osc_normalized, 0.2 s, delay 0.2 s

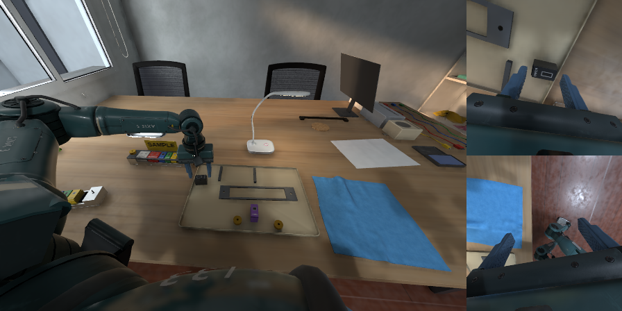R 340 -402 976, 0 1 -100, -81 -59 -1, 110. L 418 306 806, -1 1 -100, -47 88 1, 58. Base. Head 24 40. Camera 107 35 1227, 70 31 -64, 41 -91 0

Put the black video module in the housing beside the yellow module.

[0.000, 0.000, 0.000, 0.000, 0.000, 0.000, -1.00, 0.001, -0.001, -0.034, 0.000, 0.000, 0.000, 0.68, 0.000, 0.000, 0.000, 0.000, 0.000]
